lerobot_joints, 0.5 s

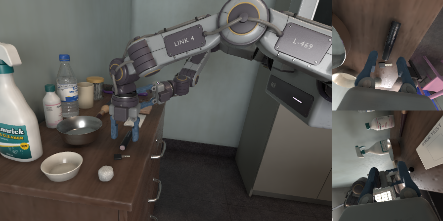R joints 104 26 37 101 -32 30 6, 520 -31 97, 76 62 -19, -9 -19 -98, 43. L joints 114 -13 -4 57 -17 -57 -65, 521 121 42, 0 0 -100, -100 -1 0, 43. Torso joints 372. Camera 380 598 322, 6 -92 -38, -99 -10 9
{"right_j1.pos": 103.6, "right_j2.pos": 25.8, "right_j3.pos": 37.3, "right_j4.pos": 101.0, "right_j5.pos": -32.4, "right_j6.pos": 30.3, "right_j7.pos": 6.4, "right_grip.pos": 59, "left_j1.pos": 114.5, "left_j2.pos": -13.1, "left_j3.pos": -4.0, "left_j4.pos": 56.6, "left_j5.pos": -16.8, "left_j6.pos": -56.5, "left_j7.pos": -65.1, "left_grip.pos": 59, "t1.pos": 371.8}

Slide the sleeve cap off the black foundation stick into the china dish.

{"right_j1.pos": 103.5, "right_j2.pos": 25.8, "right_j3.pos": 37.2, "right_j4.pos": 101.0, "right_j5.pos": -32.4, "right_j6.pos": 30.3, "right_j7.pos": 6.4, "right_grip.pos": 60, "left_j1.pos": 111.0, "left_j2.pos": -13.7, "left_j3.pos": -5.2, "left_j4.pos": 55.3, "left_j5.pos": -16.2, "left_j6.pos": -54.2, "left_j7.pos": -65.7, "left_grip.pos": 59, "t1.pos": 371.9}
